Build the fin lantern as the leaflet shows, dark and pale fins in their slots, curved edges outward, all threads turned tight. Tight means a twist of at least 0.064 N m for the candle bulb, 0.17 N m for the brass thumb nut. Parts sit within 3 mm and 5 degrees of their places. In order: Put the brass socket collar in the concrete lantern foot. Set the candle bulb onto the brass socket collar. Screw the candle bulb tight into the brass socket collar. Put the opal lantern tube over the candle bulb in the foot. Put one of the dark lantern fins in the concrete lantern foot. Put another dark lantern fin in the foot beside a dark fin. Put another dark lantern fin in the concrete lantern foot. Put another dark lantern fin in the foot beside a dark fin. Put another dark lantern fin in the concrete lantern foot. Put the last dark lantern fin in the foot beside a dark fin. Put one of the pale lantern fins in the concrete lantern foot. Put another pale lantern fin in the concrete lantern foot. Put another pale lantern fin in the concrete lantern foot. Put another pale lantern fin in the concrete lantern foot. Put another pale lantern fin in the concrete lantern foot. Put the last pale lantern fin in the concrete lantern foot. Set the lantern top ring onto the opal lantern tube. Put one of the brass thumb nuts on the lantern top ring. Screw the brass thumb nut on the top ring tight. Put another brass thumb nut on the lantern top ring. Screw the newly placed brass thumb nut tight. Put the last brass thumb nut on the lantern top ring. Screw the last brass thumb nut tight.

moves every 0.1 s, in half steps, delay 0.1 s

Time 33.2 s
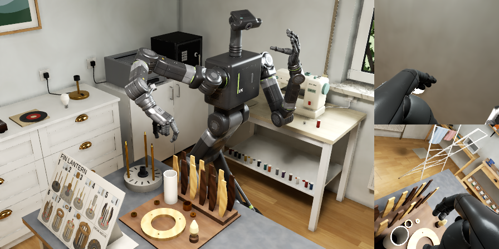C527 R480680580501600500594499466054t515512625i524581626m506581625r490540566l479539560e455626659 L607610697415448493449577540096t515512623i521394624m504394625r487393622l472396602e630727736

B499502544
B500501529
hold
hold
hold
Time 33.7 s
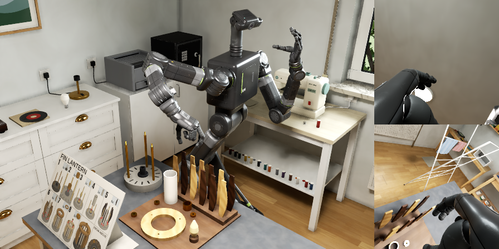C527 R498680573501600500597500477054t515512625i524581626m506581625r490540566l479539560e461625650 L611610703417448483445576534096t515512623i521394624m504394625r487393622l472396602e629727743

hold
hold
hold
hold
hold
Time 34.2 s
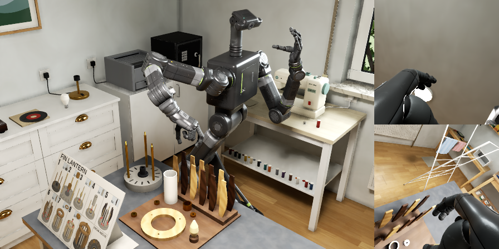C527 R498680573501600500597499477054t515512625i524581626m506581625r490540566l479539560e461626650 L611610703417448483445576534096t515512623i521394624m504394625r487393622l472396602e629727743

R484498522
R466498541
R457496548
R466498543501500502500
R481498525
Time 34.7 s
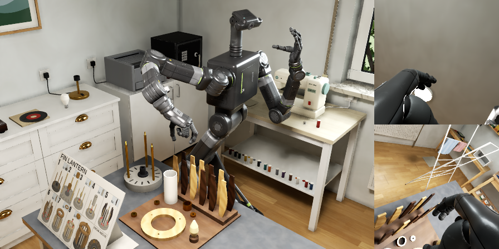C527 R490680581501600500597499477054t515512625i524581626m506581625r490540566l479539560e459625659 L611610703416448483445577534096t515512623i521394624m504394625r487393622l472396602e629727743

hold
hold
hold
R503498501
B504499500
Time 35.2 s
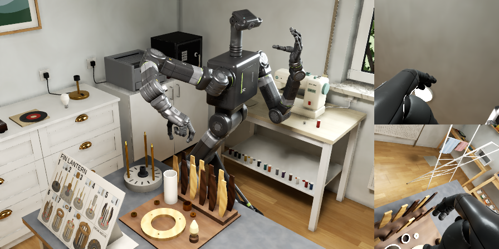C527 R489680582500600500597500477054t515512625i524581626m506581625r490540566l479539560e458624660 L611610703417448483445576534096t515512623i521394624m504394625r487393622l472396602e628727743

B515496500
B526494501
B529493501
B521495501
hold
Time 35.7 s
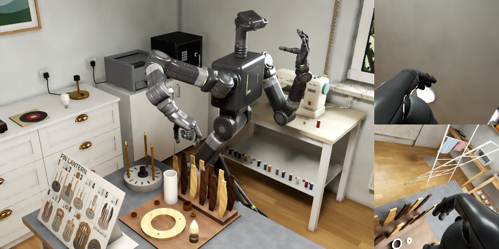C527 R497680573500600501597500477054t515512625i524581626m506581625r490540566l479539560e465624652 L619610693417447483445576534096t515512623i521394624m504394625r487393622l472396602e634727736

hold
hold
hold
hold
hold
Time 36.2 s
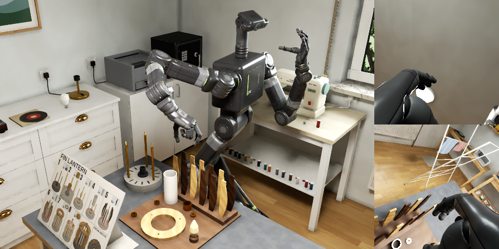C527 R496679575500600500597500477054t515512625i524581626m506581625r490540566l479539560e466624652 L617610696416448483445577533096t515512623i521394624m504394625r487393622l472396602e636727735

hold
hold
hold
hold
hold
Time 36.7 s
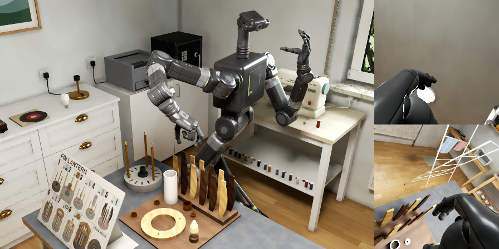C527 R497680573500600500597500477054t515512625i524581626m506581625r490540566l479539560e466624651 L619610694417448483445577534096t515512623i521394624m504394625r487393622l472396602e636727735

R517488511
R529482524
R538492536
R537508540
R524510528
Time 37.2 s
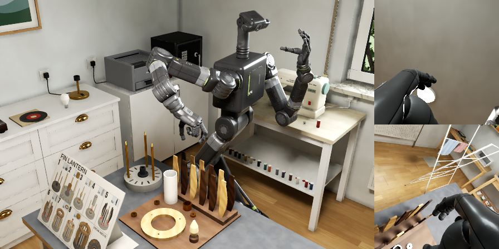C527 R502678579500600500597500477054t515512625i524581626m506581625r490540566l479539560e466622655 L619610694417448483445576534096t515512623i521394624m504394625r487393622l472396602e636727735

R512504511
R504500501
R504500499500500500500
hold
B500496500
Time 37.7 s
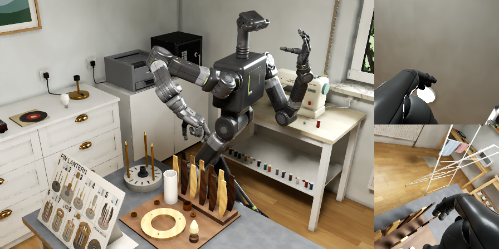C527 R504680581500600500597500477054t515512625i524581626m506581625r490540566l479539560e466622658 L619610694417448483445576534096t515512623i521394624m504394625r487393622l472396602e636727735

B498487500
B497478499
B496475499
B497482500
hold
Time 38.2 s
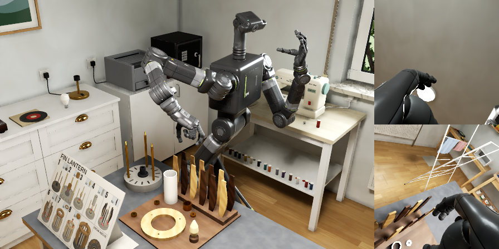C527 R497680574500600500597500477054t515512625i524581626m506581625r490540566l479539560e460622652 L612610687416448483445577534096t515512623i521394624m504394625r487393622l472396602e631727729

hold
hold
hold
hold
hold
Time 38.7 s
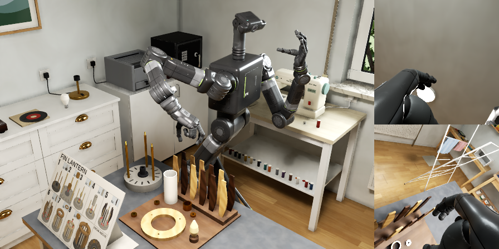C527 R498679575499600500597500477054t515512625i524581626m506581625r490540566l479539560e459621652 L613610689417447483445576533096t515512623i521394624m504394625r487393622l472396602e629727728

hold
hold
hold
hold
hold
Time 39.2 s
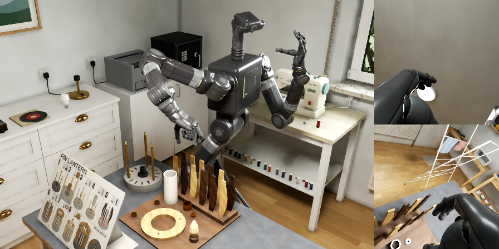C527 R497680574500600500597500477054t515512625i524581626m506581625r490540566l479539560e459621651 L612610688417448483445576534096t515512623i521394624m504394625r487393622l472396602e629727728

hold
R507504496
R514508493501498497500
R526512489502498493500e495522479
R537516483503496490500e492532471
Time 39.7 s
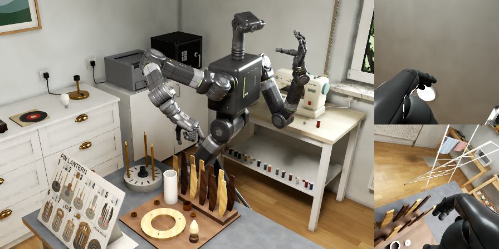C527 R499681573502600501597498478054t515512625i524581626m506581625r490540566l479539560e459623649 L612610687417448483445576534096t515512623i521394624m504394625r487393622l472396602e630727727

R550522479502496489500e493538460
R560526473504494486500e494542453
R574530470503492484500e498550444
R589530469504490482500e503556435
R605526468504490482500e509562429
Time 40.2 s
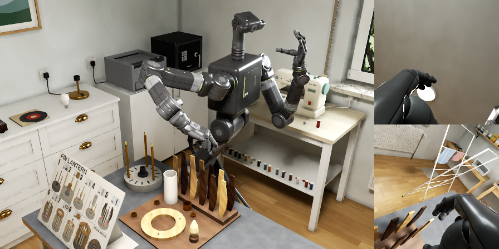C527 R513688567513599504598488483054t515512625i524581626m506581625r490540566l479539560e458632639 L612610687417448483445576534096t515512623i521394624m504394625r487393622l472396602e629727728

R619522470504488480500e519562421
R633516473504486480500e530562416
R645510480504484480500e541558412
R656498486503482478500e550556413
R663488495503482478500e564552410
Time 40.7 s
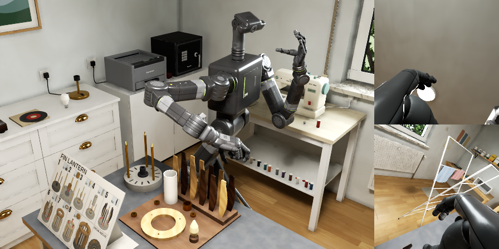C527 R546692560529595511596471494054t515512625i524581626m506581625r490540566l479539560e464647619 L612610687416448483445576534096t515512623i521394624m504394625r487393622l472396602e630727728

R669478505502480482500e576544413
R672474521502476487500e587532415
R666474540500472494500
R654480559499470503500
R639488573497468510500e606506438 Le499500498
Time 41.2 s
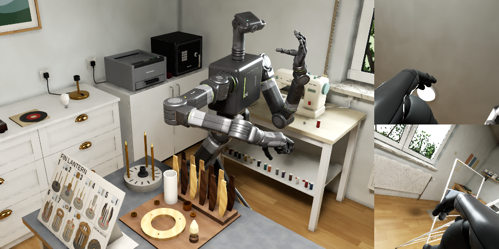C527 R588687566536591521591461513054t515512625i524581626m506581625r490540566l479539560e485657597 L612610687417448483445576534096t515512623i521394624m504394625r487393622l472396602e630727728

R627490579494468515500e609496448
R615486583491470516500e610488456
R606488586489472517500e610486469
R594484584486474515500e602480477
R582482580484476514500e597476486
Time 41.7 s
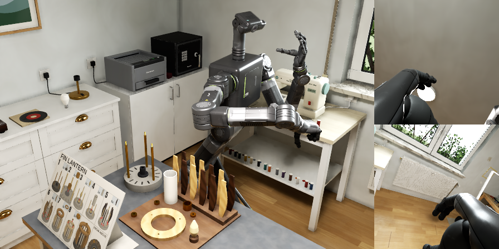C527 R618685586517596522588475540054t515512625i524581626m506581625r490540566l479539560e513656584 L613610687417447483445576534096t515512623i521394624m504394625r487393622l472396602e629727727

R573482576483480512500e595470493
R565484573483484512500e582472499
R557484567482486510500
R545484558484488508500
R537486551486490507500
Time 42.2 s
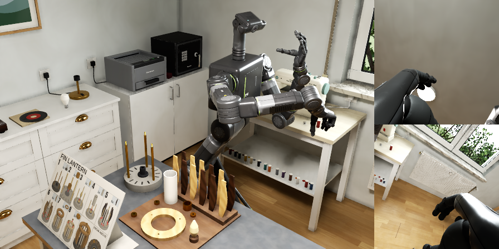C527 R635682603504600509582492556054t515512625i524581626m506581625r490540566l479539560e537649583 L613610687417447483445576534096t515512623i521394624m504394625r487393622l472396602e629727727

R528488543489492504500
R521492535491494503500
R513492525492496503500
R507494514
R503496508
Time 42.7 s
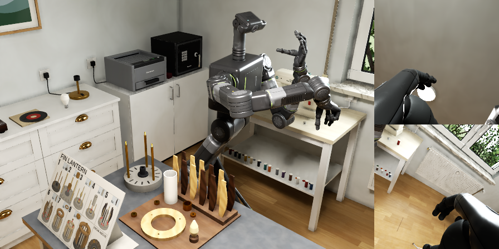C527 R641680611500600500579500561054t515512625i524581626m506581625r490540566l479539560e548644585 L613610687417447483445576534096t515512623i521394624m504394625r487393622l472396602e629727727

hold
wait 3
R498498505
R496498506
hold
hold
